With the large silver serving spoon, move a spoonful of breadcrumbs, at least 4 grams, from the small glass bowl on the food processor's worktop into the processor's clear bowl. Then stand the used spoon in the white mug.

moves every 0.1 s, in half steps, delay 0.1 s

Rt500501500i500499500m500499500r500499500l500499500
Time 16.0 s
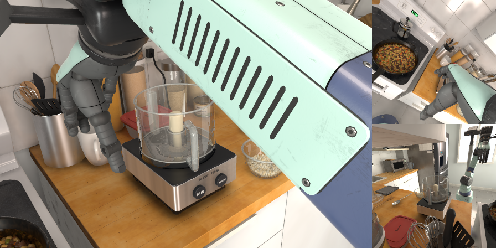C527 R476552336500600500437500578096t515488623i521606624m504606625r487607622l472604602e553541252

R506502507500502500500t500512501i500488501m500488500r500488500l500491505
R513506516498506499500t500511501i500487501l500492504
R528514537496512499500t500515501i500487501m500488500r500489500
R545522561496518499500t500513500i500488500m500488500r500489500l501490504
R562528583494524498500t500513500i500488500m500488500r500488500l500487502
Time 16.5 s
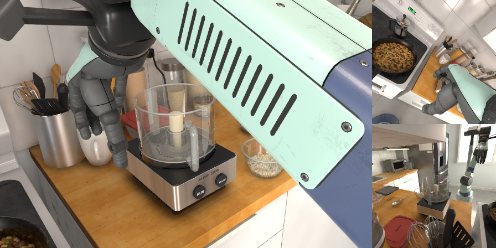C527 R479554339500600499440501580076t515502624i521591626m504593625r488594622l472594607e553541252

R573532598493530497500t500512500i500490500m500488500r500488500l500487501
R579536604493532497500t500512500i500489500m500488500r500488500l500490500
R582538608493532497500t500510500i500488500m500488500r500488500l500490499
R582538608493532497500t500509500i500488500m500488500r500488500l500490500e475482546
R582538608493534497500t500508500i500494500m500495500r500495500l500496500
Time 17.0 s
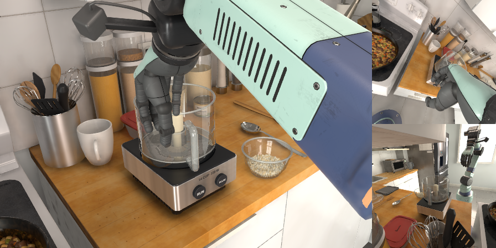C527 R494561360501600493459506591039t515520624i521573626m504574625r488575622l473575609e549538258

R582538608493534497500t500503500i500496500m500495500r500495500l500496500
R584538608493534497500t500503500m500497500r500497500
R582538608492532499500t500502499i500497499m500498499
R582538608492532499500t501509498i500494499m500497499
R580540609492532499500t500501500i500500499m500499500
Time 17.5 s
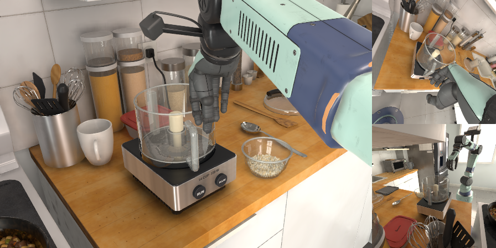C527 R512569383500599487482513597026t515526624i521566625m504567625r488568622l472570609e546534271

R577542610492534499500i500502501
R572544612494534500500i500503501
R569546613493534502500
R564548616493532502500
R562552617493532502500
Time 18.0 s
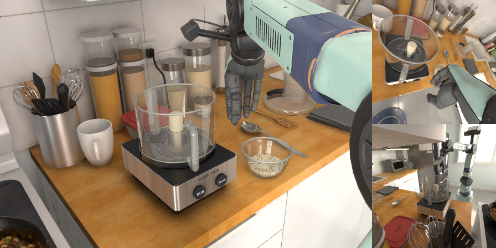C527 R527578406495598481506519598025t515527624i521567626m504566625r488568622l472569609e548531292

R562552617493534502500
R562552617493534502500
R562552617494534504500e523530623
R560552616494532504500e523538623
R562552617494532504500e523546623
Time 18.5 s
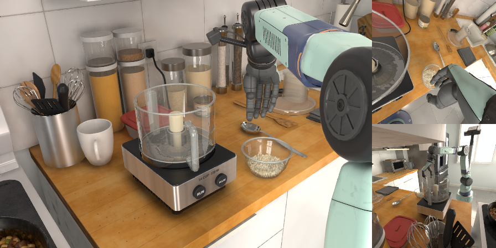C527 R541589433488597477531526592025t515527624i521567626m504566625r488568622l472569609e553536324

R562552617494532504500
R562554615494534504500
R562558610496534505500
R562564604498532506500
R564572598502532507500
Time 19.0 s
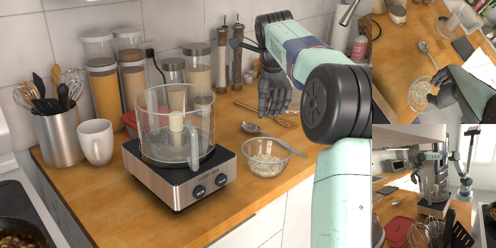C527 R553600455479595477549531581025t515527624i521567626m504566625r488568622l472569609e555547345

R564580594503532508500
R565584590503532508500
R561584584503530508500
R559578579503526508500
R548566564504522506500
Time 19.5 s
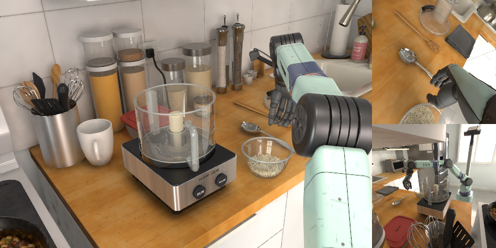C527 R567618476469594484565533568025t515527624i521567626m504566625r488568622l472569609e560569368

R537548547504516506500
R521528528503510503500
hold
hold
hold
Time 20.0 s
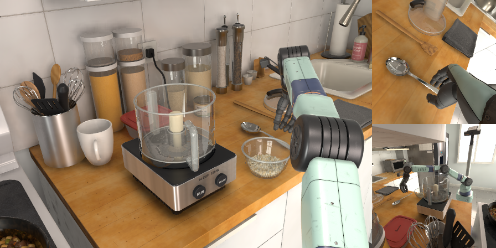C527 R572624483465593488570534563025t515527624i521567626m504566625r488568622l472569609e562579374

hold
R499508502
R502518507
R502536512
R505548515500502500500
R503554514
R502550512
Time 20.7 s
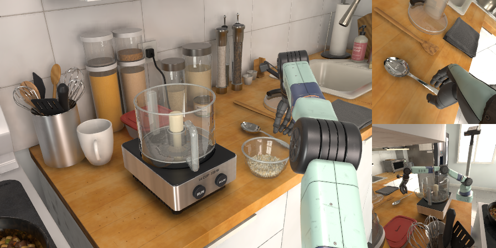C527 R572629484465593488570534563025t515527624i521567626m504566625r488568622l472569609e562581376

R500542504
R498532499
R497520497
R493510495
R493508495m500501500
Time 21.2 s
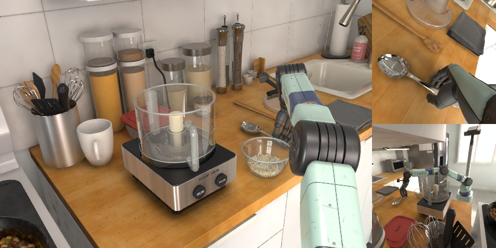C527 R573637486465593489570534563025t515527624i521567626m504566625r488567622l472569609e562582376

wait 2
Rm500502501
hold
Ri500501499
hold
R496506499t500505500i500495500m500497501r500496500l500495500
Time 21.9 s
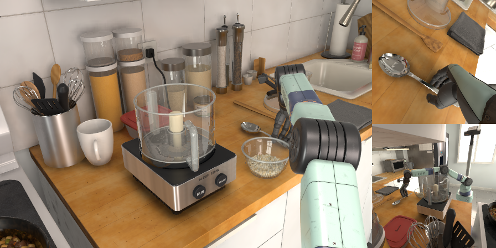C527 R572637485466593489570533563025t515527624i521566625m504566625r488567621l472569609e562581376

R496504499i500497501r500495500
R496502499t500505500i500497501m500496501l500495500
Rt500505500i500495500m500496501r500495500l500495500
Rt500504500i500494500m500495500r500495500l500495500
R501498498t500504500i500493500m500495500r500495500l500495500
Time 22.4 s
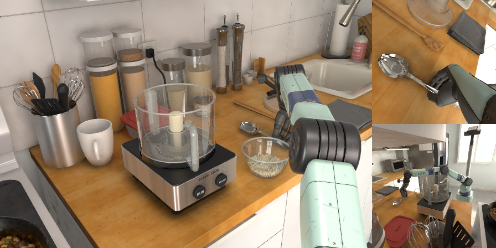C527 R572638485465593489570534563013t515533624i521561626m504560625r488561622l472563609e562581376

R501494498t500504500i500494500m500495500r500495500l500495500
R501490496t500501500i500493500m500495500r500495500l500495500
R499488497t500499500m500497500r500495500l500495500
R499488497t500504498i500497498m500499499r500494500l500495500
R499490497t501511497i499494497m500498499r500497500l501497500
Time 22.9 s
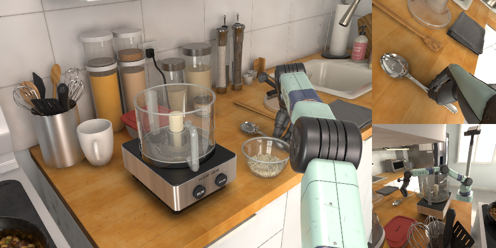C527 R572636484465593489570534563003t515535625i521552626m504554626r488553622l472555609e562580375

Rt501514496i499494497m500497498
Ri500495498m500497499
hold
hold
R500496500t501505498i499496498m500501500r500501500l499502500
R500490500t501497500i500504500m500507501r500507500l499507500
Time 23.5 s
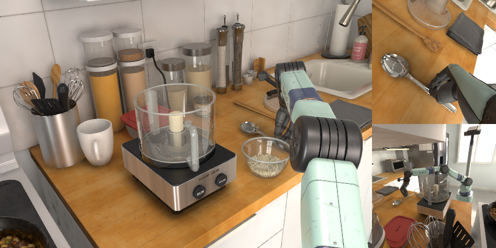C527 R571635484465593489570534563000t515543623i521551625m504552624r488551622l473553609e562579375

R500486500t500488501i500512501m500513501r500513500l499513500
R500488500t500485502i500512501m500514501r500511500l500513500
R500490500i500512500r500509500l500510500
R500492500r500506500l501506500
R500494500
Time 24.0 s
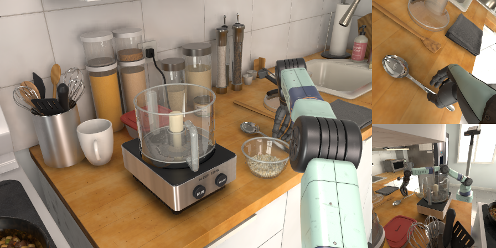C527 R571633484465593489570534563022t515528625i521565625m504566625r488564622l472568609e562579375

Ri500501500
R496500500499502497500
R492504503500506496500
R486510503498508495500
R486518503498510495500
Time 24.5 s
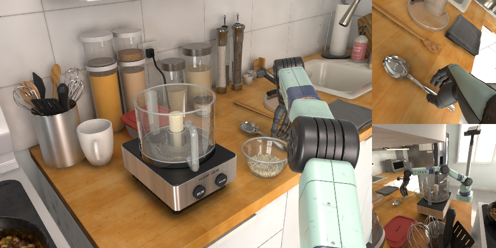C527 R570633485467594489572533561025t515527625i521567625m504567625r488567622l473570609e560580375

R487524501498508495500
R489526500
R493522497
R493514495
R493508495
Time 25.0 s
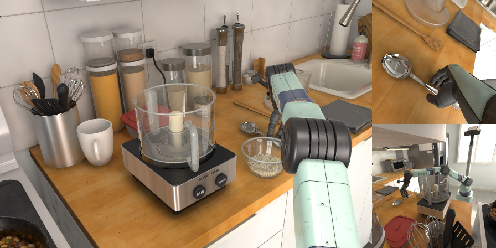C527 R568637484468594490575532558025t515527625i521567625m504567625r488567622l473570609e558580376

hold
R496504499
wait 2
Rt500506499i500496500m500496500r500495500l500495500
R498504499
Ri500496500m500496500r500495500l500495500
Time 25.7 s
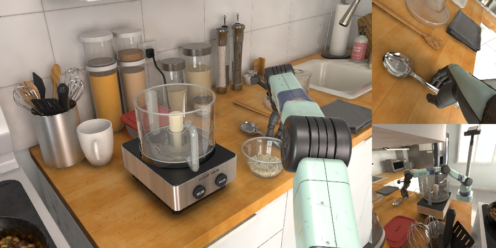C527 R568638484469594490575531558023t515528625i521566625m504565625r488567622l473569609e557579375

Rt500503500i500496500m500496500r500495500l500495500
Rt500502500i500496500r500495500l500495500
Rt500502500i500496500m500496500r500494500l500495500
Rt500503500i500496500m500496500r500494500l500495500
Rt500503500i500496500r500494500l500495500
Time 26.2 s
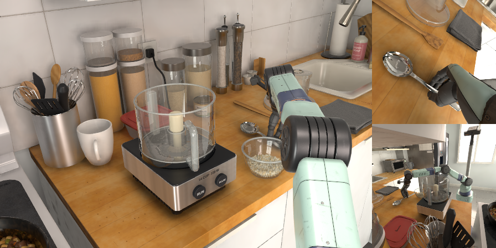C527 R568638484468594490575532558011t515534624i521559625m504559625r487558622l472560609e558579375

Rt500499500i500496500m500496500r500499499l500495500
Ri500496500m500496500r500500499l500495500
Ri500495500m500496500l500497500
Rt500501500m500501500l500497500
Rt500507499i499499499m500501500
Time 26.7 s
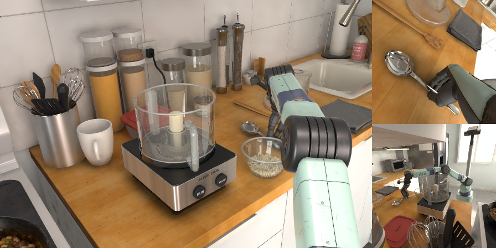C527 R568638484468594490575532558007t515532624i521554626m504554625r487556621l472553609e558579375

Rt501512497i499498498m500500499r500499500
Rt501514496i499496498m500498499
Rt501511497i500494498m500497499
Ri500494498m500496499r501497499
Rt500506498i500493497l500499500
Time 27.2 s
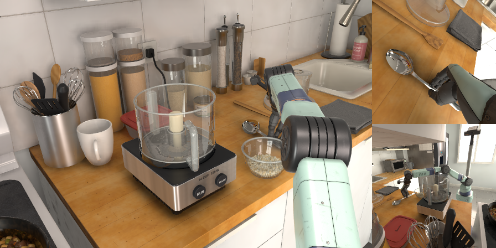C527 R568638484468594490575532558000t516539623i521553625m504554625r487556622l472551609e558579375

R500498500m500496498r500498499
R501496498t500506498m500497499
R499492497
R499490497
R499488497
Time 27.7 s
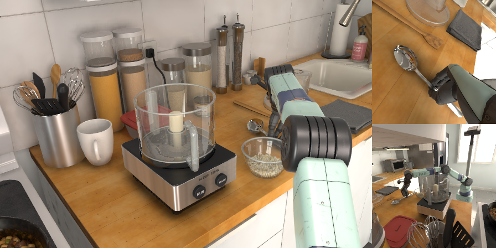C527 R568638484468594489575532558000t516539623i521551624m504551624r487553621l472550609e558578375

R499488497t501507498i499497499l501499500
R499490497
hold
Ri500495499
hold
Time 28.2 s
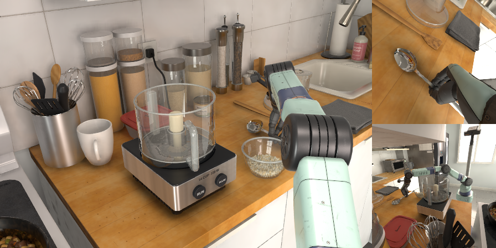C527 R567636483468594490575532558000t515542623i520552624m504550624r487553621l473550609e557577374

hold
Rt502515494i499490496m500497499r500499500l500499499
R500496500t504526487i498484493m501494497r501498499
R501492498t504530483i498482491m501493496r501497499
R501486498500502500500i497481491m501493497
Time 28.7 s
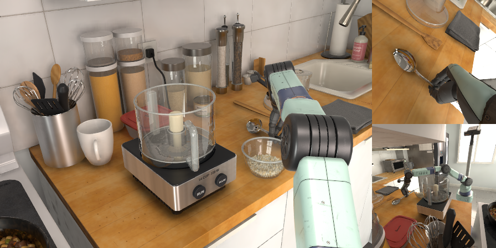C527 R567635483468594490575532558000t515544622i522551625m504549624r488552620l473549609e557577374

R499474491497504501500i495482491
R498460484496506505500t505524486
R494438472493510508500t505525486i497480490m500492496
R491424462489512511500t505522488i498481491m500493496
R489416453486516514500t503516493i498485494m500495498r500501501
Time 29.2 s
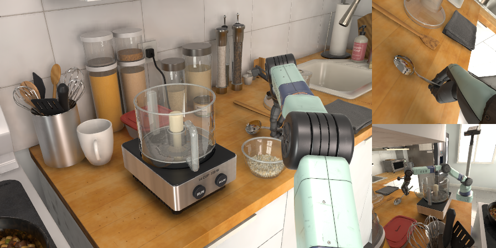C527 R567629481466593489576534555000t515548621i521551625m505549624r488550620l473549608e557576373

R488420448484520518500t502508497i499489496m500497499r499502501l500501501
R486434443481524521500t503510496
R484448438480528524500t504514494i501485494m500496498r499500500e521476480
R481460434479530526500t503518491i498484493m500495497r500499500l500499500
R481468433480532529500t504521489i497482491m500494496r501498499
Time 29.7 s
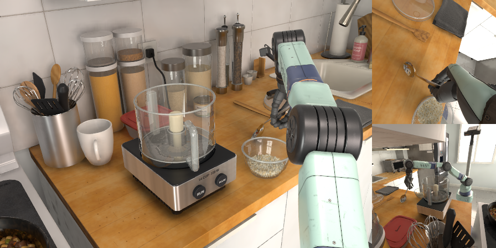C527 R564613470452587485578549538000t515547622i522552626m505549624r487552621l473550609e559571370

R481472434480532529500t505523487i498480490m500493496r501498499l500498499
R480474436482534529500t506526485i500477489m501492496r501498499
R481474439484534530500i497479490m501492496r500499500l500500499
R481474439484534530500l500502500
R482476441486534531500t505525485m500491495l500504500
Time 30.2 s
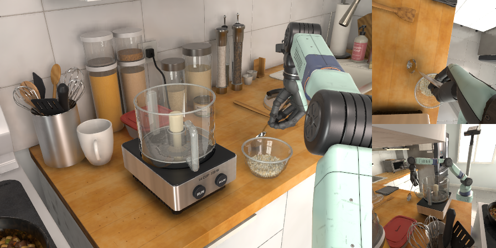C527 R558607456432572488572569512000t514548621i522551625m505549624r488549620l473547608e564562361

R480476443486536531500r500499500
R482476443488536530500t505526485
R483476446488536530500
R483476446490536531500r500499500
R484476448493536529500
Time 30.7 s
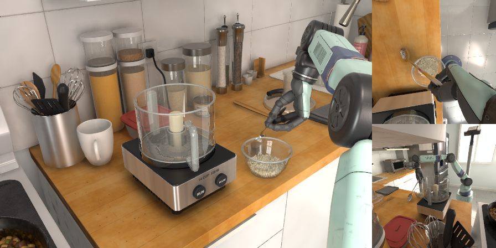C527 R554601444416555502554583488000t514549621i522550626m504549624r488548620l473551608e567552349

R484476448493538529500
R483476450493538529500r500499500
R482476454491536529500
R482476458489534528500
R478474468483530526500r500499500
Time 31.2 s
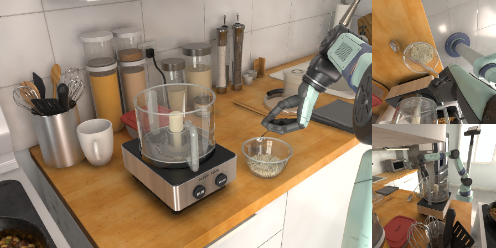C527 R550595434410536524529591471000t514549621i522550626m504549624r488547620l473551608e567543334

R476472473477528525500
R475470482470524527500t504518489i498485493m500494497r500501500
R475470486466520525500t502510494i499489496m500496499l500501501
R478474491466518525500t502502498i501493498m500499500r500503501
R480478492470516522500t501494500i506496499m500501501r499503502
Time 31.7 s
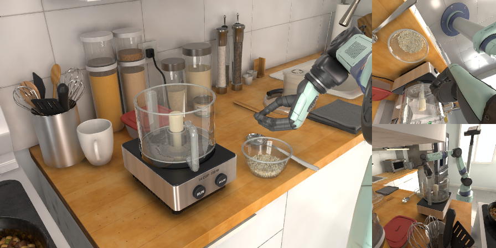C527 R545589429411525538504588452000t512548621i517553626m503549624r488547620l473552609e566540329

R485482494477514519500t500494501i500499500m499502501
R489488496484510513500i500501500
R494494498
hold
R500500500499500502500m501500500
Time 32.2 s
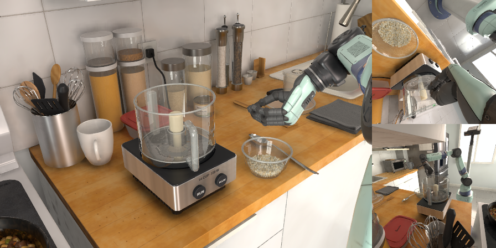C527 R542585428412520543488578439000t513542622i522549625m503550626r487550622l473552609e566541330

R500500500
hold
hold
R502504501501496496500t501496500i501506502m500503500r500504500l499504500
R503508503505492493500t500489501i501514503m500507499r500508500l499510500
R507518509510486487500t500484501i500519502m500515500r501512500l499512500
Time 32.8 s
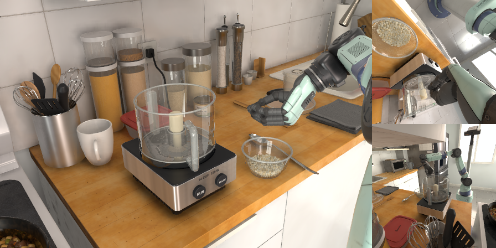C527 R542585428412520542488578439000t513541622i522549625m503551626r487551622l472553609e567541330

R510526513512480481500t500487501i500516501m500512500r501508499l501513500
R513532516514474475500t501493501i499511500m500510501r500509500l500508500e510516530
R514536518517470472500i499504499m500504500r500507500l501505500
R514538518520468471500t501500501i499500499
R513540520522468472500r500502500
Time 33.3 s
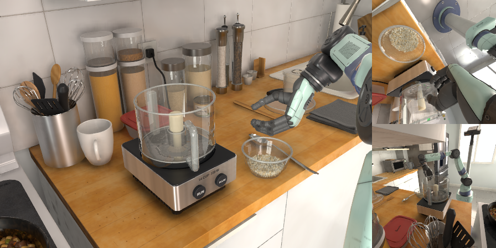C527 R544591430409529531508583445028t514525623i522569628m503566626r488565621l472568609e568543334

R515540521522470472500i500499499
R519540523522470472500
R524534527520470471500t501501501i499499499m501500500
R532530534518468471500
R540528541514466469500
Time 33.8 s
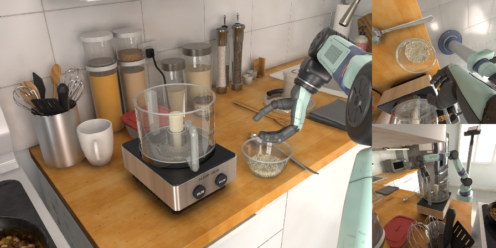C527 R548599434412544516536586464026t514526624i522567626m504567625r488567621l473569609e567546339

R546524546514466471500
R552522548514466471500
R553520551514466471500
R553522551515464472500
R552522553515466472500
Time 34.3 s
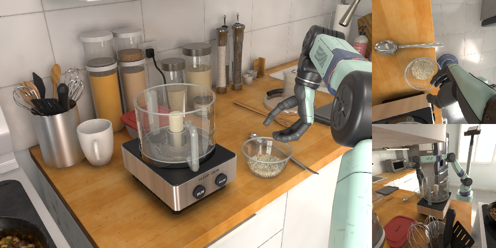C527 R558605443421561500561578485025t515527625i521566625m504567625r488567621l473569609e567552350

R553522551517466472500
R551522550519466473500
R542524547519466473500
R534528544517466472500
R525532540515464472500
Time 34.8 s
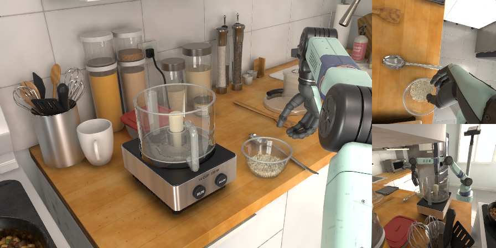C527 R569611454436576490575565512025t515527625i521566625m504567625r488567621l473569609e566559358

R518534537515464474500
R511534532515464474500
R509534532517464474500
R508532529516466476500
R507530526517470479500e498492493
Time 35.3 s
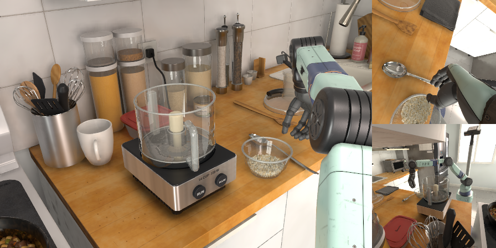C527 R574619462458589485579544542025t515527625i521566625m504567625r488567621l473569609e563561360

R505524519513476484500
R505518515509484488500
hold
R500504504503496497500
hold
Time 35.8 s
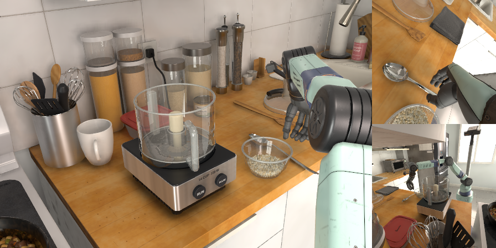C527 R576623466469594486576533556025t515527625i521566625m504567625r488567621l473569609e563560360

hold
hold
R501508498t500502500i500499500r500498500l500498500
R499518497t500506498i500497499m500498499
R498534495t500502500i500499500m500499500
